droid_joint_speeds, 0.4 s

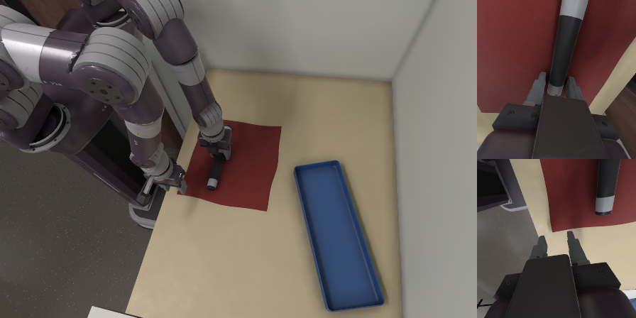R joints -5 47 42 111 0 -20 -86, 275 -171 54, 0 0 -100, 100 2 0, 42. L joints -33 61 31 80 1 8 -56, 370 -14 16, 0 0 -100, -100 -2 0, 42. Torso joints 842. Base. Camera 616 -419 826, -20 43 -88, 97 23 -11

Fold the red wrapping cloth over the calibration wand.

[0.00, 0.00, 0.00, 0.00, 0.00, 0.00, 0.00, 0.55, 0.00, -0.31, 0.06, 0.26, -0.06, -0.03, 0.05, 0.55, 0.000, 0.000, 0.000, 0.000]
